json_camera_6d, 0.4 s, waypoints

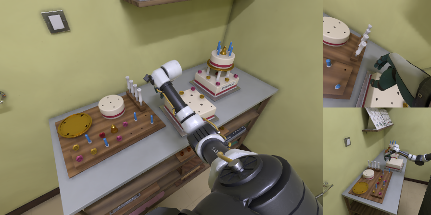R -9 -77 850, 0 72 70, -35 -65 67, 39, tips 15 20 124, 24 74 126, 7 74 125, -10 40 66, -22 39 60. Base. Head -41 44. Camera 717, 0 -72 -70
{"arm": {"position": [-0.009, -0.077, 0.850], "rotation": [-0.937, 0.246, -0.248, -0.349, -0.651, 0.674], "gripper": 0.039, "thumb": [0.015, 0.020, 0.124], "index": [0.024, 0.074, 0.126], "middle": [0.007, 0.074, 0.125], "ring": [-0.010, 0.040, 0.066], "little": [-0.022, 0.039, 0.060]}, "base": [0.000, 0.000, 0.000], "head": [-0.715, 0.766]}

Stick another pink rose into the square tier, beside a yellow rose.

{"arm": {"position": [-0.138, 0.010, 0.846], "rotation": [-0.777, 0.438, -0.452, -0.629, -0.539, 0.560], "gripper": 0.039, "thumb": [0.015, 0.019, 0.124], "index": [0.024, 0.074, 0.126], "middle": [0.007, 0.074, 0.125], "ring": [-0.010, 0.040, 0.066], "little": [-0.021, 0.039, 0.060]}, "base": [0.000, 0.000, 0.000], "head": [-0.714, 0.766]}
